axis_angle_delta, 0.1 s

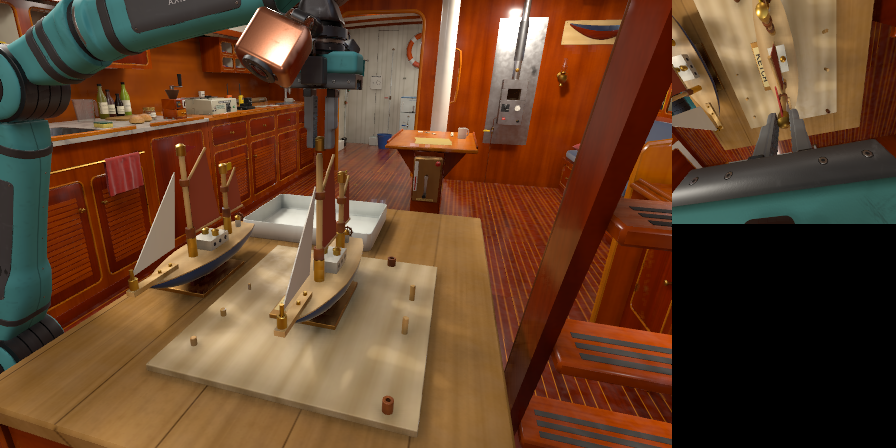R 763 -11 1137, 0 -3 -100, 100 -9 0, 16. Base. Camera 895 -596 1224, -17 92 -35, 98 18 2

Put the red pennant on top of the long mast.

position: -0.1 0.0 -0.3; gripper: 1.0
base: 0.0 0.0 0.0
